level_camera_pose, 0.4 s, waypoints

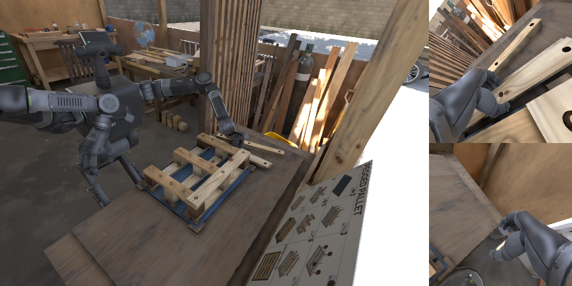R -374 516 557, 0 100 0, -27 0 -96, 62, tips 15 8 125, 21 85 126, 4 85 126, -12 85 122, -27 88 109. L 156 677 898, 0 100 0, -62 0 -79, 44, tips 16 -19 124, 20 -78 125, 4 -78 125, -13 -77 122, -28 -76 109. Base. Camera 726, 3 58 82, 100 -5 0
R407629389500600500473500404062t500500500i500500500m500500500r500500500l500500500 L539669475500600500438500421044t500500500i500500500m500500500r500500500l500500500 B500500500

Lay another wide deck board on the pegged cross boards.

L539662475500600500438500421029t501470492i500518497m501509498r501505499l500502500
